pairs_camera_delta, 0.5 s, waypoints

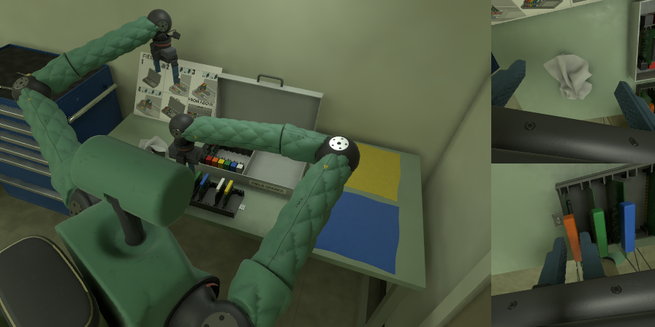R -212 33 1243, -3 73 68, 94 25 -22, 18. L -319 -361 1364, -3 73 68, 72 49 -49, 110. Base. Camera 1835, 3 -73 -68

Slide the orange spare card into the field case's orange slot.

R: position x=+0 y=+13 z=+12 rotation rx=+0.2 ry=-0.2 rz=-0.1 | L: position x=+0 y=+0 z=+0
